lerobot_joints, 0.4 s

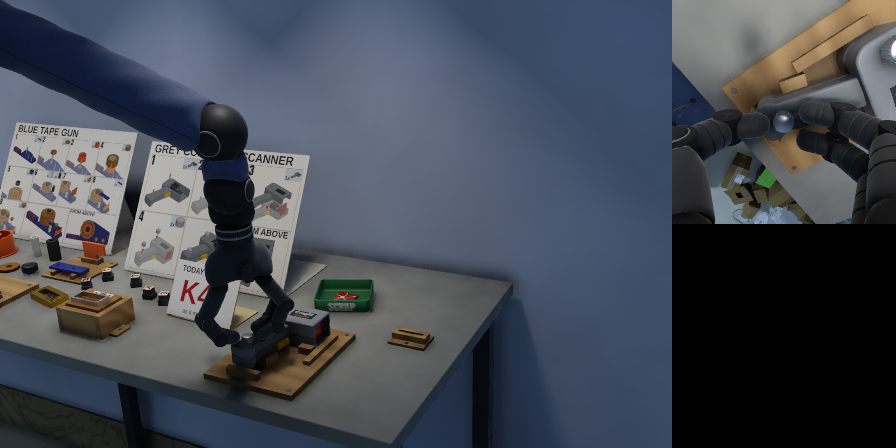R joints 112 -4 111 122 61 7 -133, 506 -612 882, 0 -2 -100, 28 -96 2, 26, tips 0 -25 159, 15 23 160, -15 23 160. Torso joints 634. Camera -708 -585 1520, 93 -14 -34, -17 -98 -5
{"j1.pos": 111.9, "j2.pos": -3.8, "j3.pos": 111.4, "j4.pos": 122.5, "j5.pos": 60.9, "j6.pos": 7.3, "j7.pos": -133.3, "grip.pos": 17, "thumb_x.pos": 0.0, "thumb_y.pos": -24.9, "thumb_z.pos": 158.8, "index_x.pos": 15.2, "index_y.pos": 22.9, "index_z.pos": 159.9, "middle_x.pos": -15.2, "middle_y.pos": 23.4, "middle_z.pos": 159.9, "t1.pos": 634.4}

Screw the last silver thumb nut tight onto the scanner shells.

{"j1.pos": 110.0, "j2.pos": -4.2, "j3.pos": 110.1, "j4.pos": 122.1, "j5.pos": 63.1, "j6.pos": 6.7, "j7.pos": -158.8, "grip.pos": 17, "thumb_x.pos": 0.0, "thumb_y.pos": -25.6, "thumb_z.pos": 158.6, "index_x.pos": 15.2, "index_y.pos": 23.8, "index_z.pos": 160.2, "middle_x.pos": -15.2, "middle_y.pos": 23.3, "middle_z.pos": 160.0, "t1.pos": 635.3}
